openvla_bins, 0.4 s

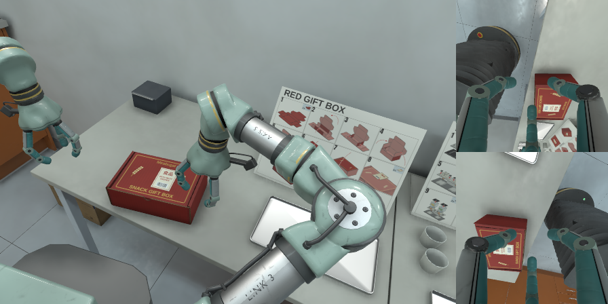R -60 87 723, -19 70 69, -59 48 -65, 59, tips 0 -38 147, 33 19 147, -32 19 147. L -421 -3 769, 11 76 64, -28 -59 76, 60, tips 0 38 147, 33 -19 146, -33 -19 146. Base. Camera 746, 6 -74 -67

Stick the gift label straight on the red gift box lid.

151 137 109 126 136 143 107 128 128 128 128 128 128 128 128 128 128 128 128 128 128 128 108 128 128 128 128 128 128 128 128 128 128 128 128
